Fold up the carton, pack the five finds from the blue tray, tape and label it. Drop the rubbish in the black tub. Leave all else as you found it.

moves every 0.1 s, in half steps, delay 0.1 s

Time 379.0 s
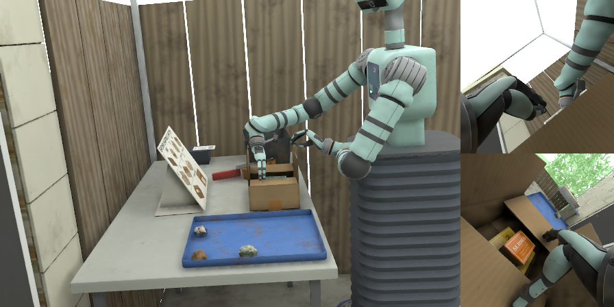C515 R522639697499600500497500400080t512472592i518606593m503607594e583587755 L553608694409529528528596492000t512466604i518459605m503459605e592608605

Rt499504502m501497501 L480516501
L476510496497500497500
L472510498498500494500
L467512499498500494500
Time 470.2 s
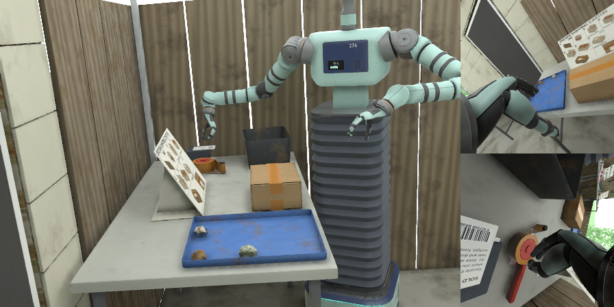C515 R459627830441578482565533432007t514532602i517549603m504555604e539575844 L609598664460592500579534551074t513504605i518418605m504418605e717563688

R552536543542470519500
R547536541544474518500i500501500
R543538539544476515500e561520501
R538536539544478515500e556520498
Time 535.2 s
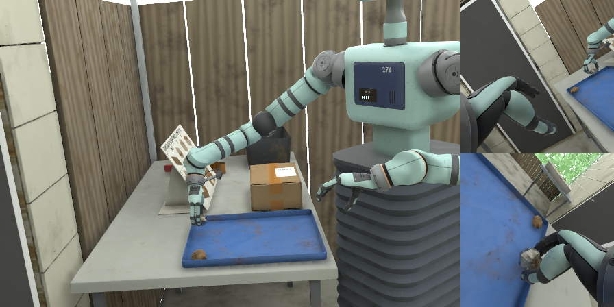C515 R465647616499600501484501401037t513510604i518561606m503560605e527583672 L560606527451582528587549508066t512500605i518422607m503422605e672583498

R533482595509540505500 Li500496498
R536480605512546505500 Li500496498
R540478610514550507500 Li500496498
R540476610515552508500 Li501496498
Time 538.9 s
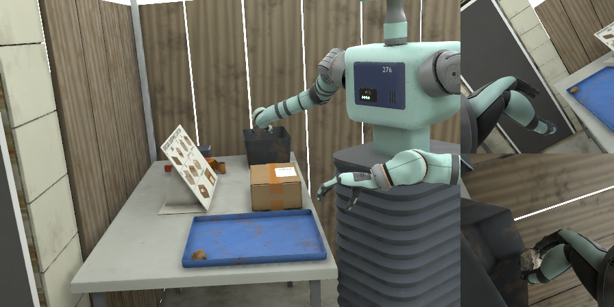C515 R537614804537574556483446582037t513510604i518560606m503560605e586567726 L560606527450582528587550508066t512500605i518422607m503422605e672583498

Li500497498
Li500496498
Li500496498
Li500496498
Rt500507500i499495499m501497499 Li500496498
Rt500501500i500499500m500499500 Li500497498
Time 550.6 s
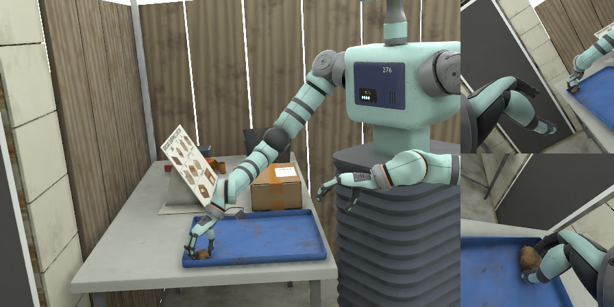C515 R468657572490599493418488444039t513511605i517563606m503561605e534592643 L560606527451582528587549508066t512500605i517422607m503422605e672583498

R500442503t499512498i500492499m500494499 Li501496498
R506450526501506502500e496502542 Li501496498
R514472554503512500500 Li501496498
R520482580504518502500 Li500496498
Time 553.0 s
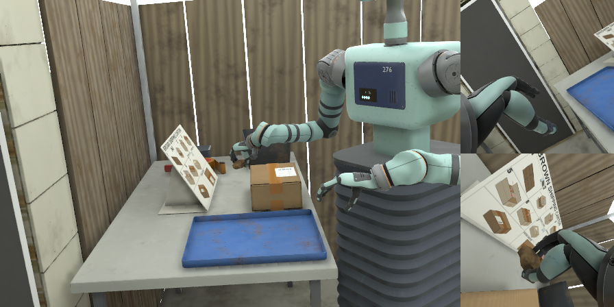C515 R501623699492588546420467550035t513513604i518562605m503559606e589596704 L560606527450582528587550508066t512500605i517422607m503422605e672583498

R534488618512536505500e528484515 Li501496498
R535488617514534507500e526484515 Li500496498
R535490617512534508500e521484516 Li500496498
R535490617511532507500 Li500496498
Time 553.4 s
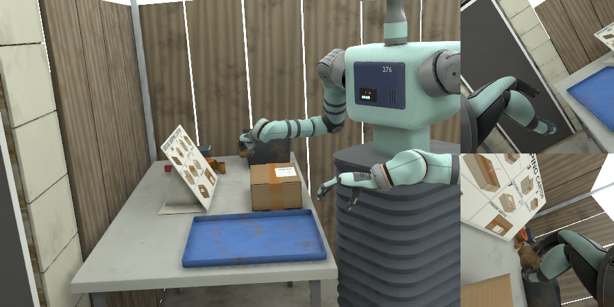C515 R510619728502583555440457567035t513513604i518562605m503559606e596592708 L560606527450582528587550508066t512500605i518422607m503422605e672583498

R536490618509532505500 Li500496498
R536492618511530507500e505482519 Li500497498
R535492617511530507500e501478523 Li500497498
R536492618508528506500e494478521 Li500497498
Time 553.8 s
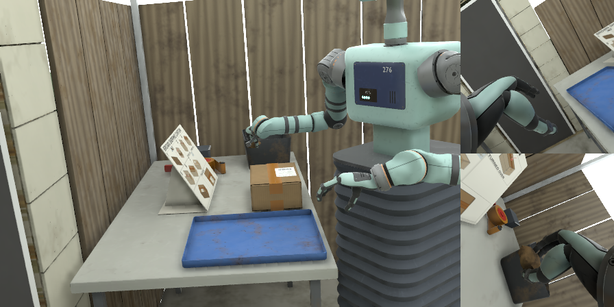C515 R517617751510580559457450575035t513513604i518562605m503559606e598589711 L560606527450582528587550508066t512500605i517422607m503422605e672583498

R536494618508528506500e491476521 Li501496498
R539496618508526506500t500512499m501494498e485474523 Li501496498
R539496618508524506500e481472524 Li500496498
R539496616508522506500e472472523 Li500496498
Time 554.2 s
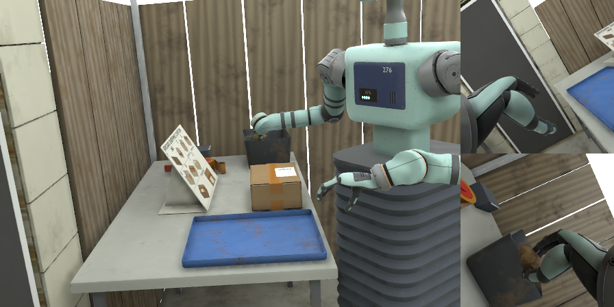C515 R526615777519578560476444580035t513513604i518562605m503559606e595583716 L560606527450582528587550508066t512500605i518422607m503422605e672583498

R538498614507522505500e467470523 Li500497498
R536498605505518503500 Li500497498
R532498591505514503500 Li500497498
R522498554504508502500 Li500496498
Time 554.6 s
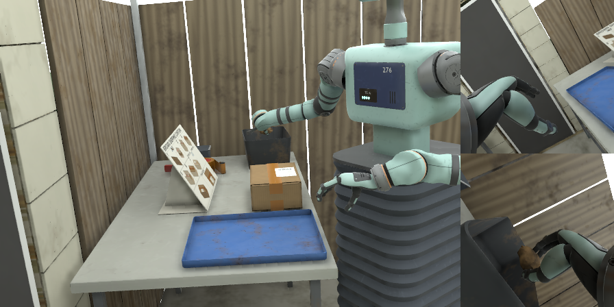C515 R534615802526576560491440580035t512512605i518561605m504559605e588577721 L560606527450582528587550508066t512500605i517422607m503422605e672583498

R510500518 Li500496498
Li501496498
Li501496498
Li500496498
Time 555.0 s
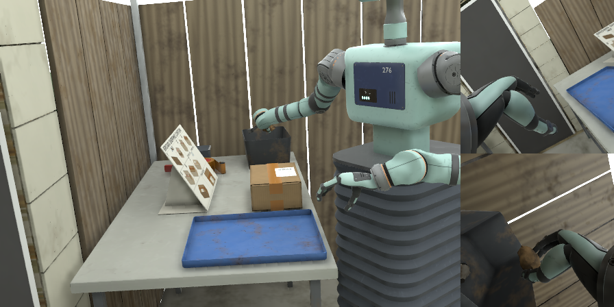C515 R537614809528575560494439579035t512512605i518561605m504559605e585575722 L560606527450582528587550508066t512500605i518422607m503422605e672583498

Li500496498
Rt500508499i500497500m500496499 Li500497498
Rt500501500i500499500m500499500 Li500497498
Rt500499500i500501500m500501500 Li500497498
Rt500498500i500501500m500502500 Li500496498
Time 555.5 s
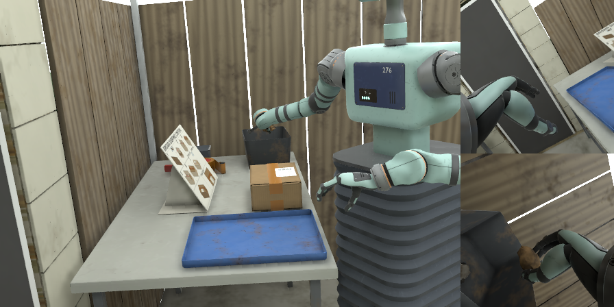C515 R537614809528575560494439579037t512511605i518562605m504560606e585575722 L560606527450582528587550508066t512500605i517422607m503422605e672583498

Rt500498500i500502500m500503500 Li500496498
Rt500498500i500503500m500503500 Li501496498
Rt500494500i500508500m500510500 Li501496498
Rt500490500i500513501m500515500 Li500497498
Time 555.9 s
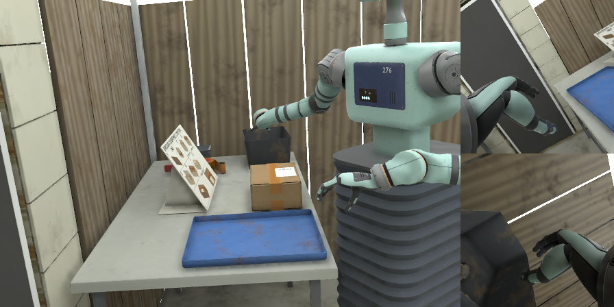C515 R537614809528575560494439579042t512509605i518564605m504563606e585575722 L560606527450582528587550508066t512500605i518422607m503422605e672583498

Rt500487499i500516500m500517499 Li500497498
Rt500491500 Li500497498
Li500496498
Li500496498
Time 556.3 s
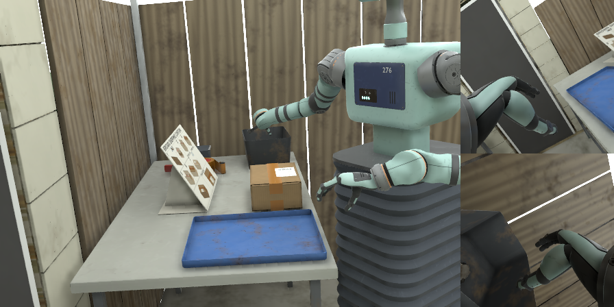C515 R537614809528575560494439579071t512497604i518580605m504580605e585575722 L560606527450582528587550508066t512500605i517422607m503422605e672583498

Li500496498
Li500496498
Li501496498
Li501496498
Li500497498
Li500497498
Li500497498
Li500496498
R499494496501502502500 Li500496498
R496474485504508505500 Li500496498
R494452474508510506500 Li500497498
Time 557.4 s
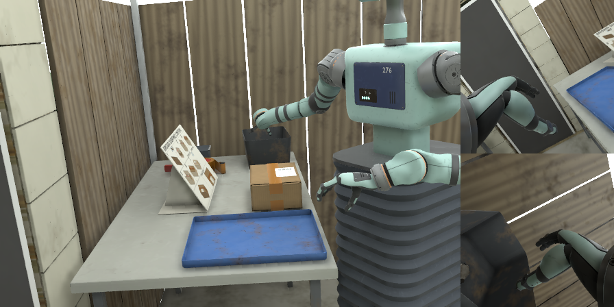C515 R537614808528575560495438579072t512496605i518581605m504581605e585575722 L560606527450582528587550508066t512500605i517422607m503422605e672583498

R493436467512508508500 Li501497498
R496426461513500510500e533502499 Li501497498
R501418457513490510500e555490503 Li500496498
R507418458512482508500 Li500496498
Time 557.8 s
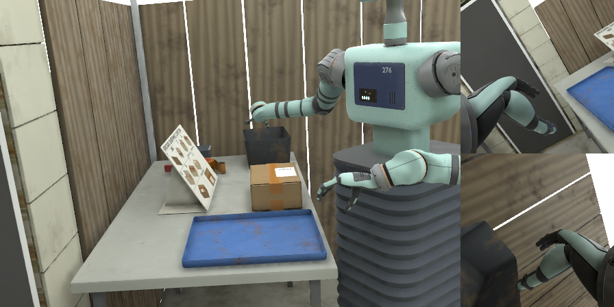C515 R535600802525572565502433574072t512496605i518581605m504581605e590576721 L560606527451582528587550508066t512500605i518422607m503422605e672583498

R513426466508478506500 Li500496498
R512444477505478503500 Li500496498
R505472488 Li500496498
Li500496498
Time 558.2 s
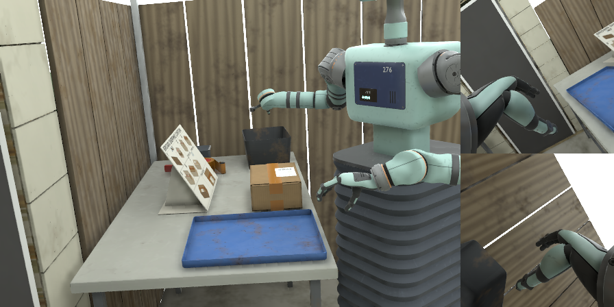C515 R536584794511568572494428569072t512496605i518581605m504581605e604572722 L560606527450582528587550508066t512500605i517422607m503422605e672583498

Li500497498
Li501497498
Li501497498
Li500496498
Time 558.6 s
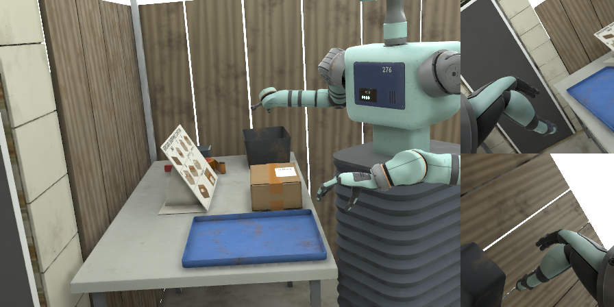C515 R536583794511568572494428569072t512496605i518581605m504581605e605572722 L560606527450582528587550508066t512500605i517422607m503422605e672583498

Li500496498
Li500496498
Li500496498
Li500497498
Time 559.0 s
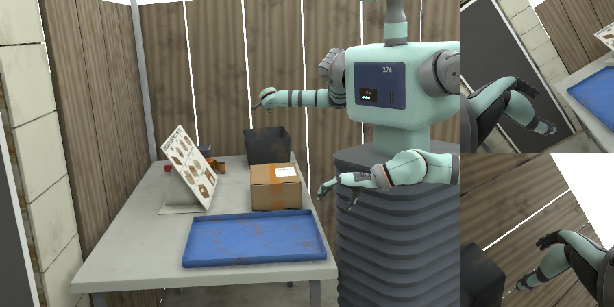C515 R536583794511568572494428569072t512496605i518581605m504581605e605572722 L560606527450582528587550508066t512500605i517422607m503422605e672583498

Li500497498
Li500497498
Li500496498
Li501496498
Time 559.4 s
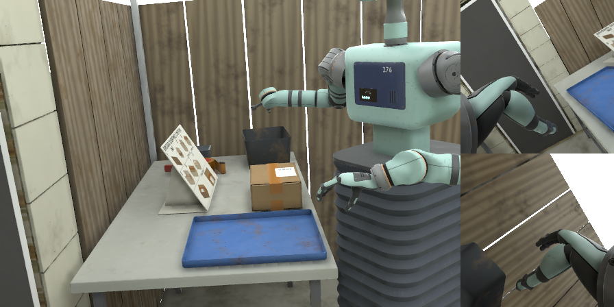C515 R536583794511568572494428569072t512496605i518581605m504581605e605572722 L560606527450582528587550508066t512500605i517422607m503422605e672583498

Li501496498
Li501496498
Li500496498
Li500497498
Li500497498
Li500497498
Li500496498
Li500496498
Li500496498
Li500496498
Li500496498
Li500497498
Li500497498
Li501497498
Li501496498
Li501496498
Li500496498
Li500496498
Li500497498
Li500497498
Li500497498
Li500496498
Li500496498
Li500496498
Li500496498
Li500496498
Li500496498
Li501497498
Li501497498
Li501497498
Li500496498
Li500496498
Li500496498
Li500496498
Li500497498
Li500497498
Li500497498
Li500496498
Li500496498
Li500496498
Li500496498
Li500496498
Li501496498
Li501497498
Li501497498
Li500497498
Li500496498
Li500496498
Li500496498
Li500497498
Li500497498
Li500497498
Li500496498
Li500496498
Li500496498
Li500496498
Li501496498
Li501496498
Li501497498
Li500497498
Li500497498
Li500496498
Li500496498
Li500496498
Li500496498
Li500497498
Li500497498
Li500497498
Li500496498
Li500496498
Li500496498
Li501496498
Li501496498
Li501496498
Li500497498
Li500497498
Li500497498
Li500496498
Li500496498
Li500496498
Li500496498
Li500497498
Li500497498
Li500497498
Li500496498
Li501496498
Li501496498
Li501496498
Li500496498
Li500497498
Li500497498
Li500497498
Li500496498
Li500496498
Li500496498
Li500496498
Li500497498
Li500497498
Li500497498
Li501496498
Li501496498
Li501496498
Li500496498
Li500496498
Li500496498
Li500497498
Li500497498
Li500497498
Li500496498
Li500496498
Li500496498
Li500496498
Li500497498
Li500497498
Li501497498
Li501496498
Li501496498
Li500496498
Li500496498
Li500496498
Li500497498
Li500497498
Li500497498
Li500496498
Li500496498
Li500496498
Li500496498
Li500496498
Li501497498
Li501497498
Li501497498
Li500496498
Li500496498
Li500496498
Li500496498
Li500496498
Li500497498
Li500497498
Li500497498
Li500496498
done
